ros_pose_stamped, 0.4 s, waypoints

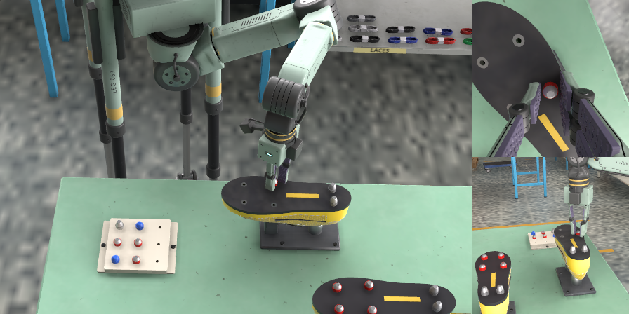R 629 95 157, 0 0 -100, -65 76 0, 21. Base. Camera 1590 -389 1460, -61 25 -76, 34 94 4
pose: {position: {x: 0.6287, y: 0.0954, z: 0.1570}, orientation: {x: 0.344, y: -0.939, z: 0.000, w: 0.002}}
gripper: {position: 0.0211}
base: {forward: 0.0000, left: 0.0000, turn_left: 0.000}

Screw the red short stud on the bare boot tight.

pose: {position: {x: 0.6287, y: 0.0954, z: 0.1570}, orientation: {x: 0.713, y: -0.701, z: 0.000, w: 0.002}}
base: {forward: -0.0003, left: -0.0004, turn_left: 0.000}
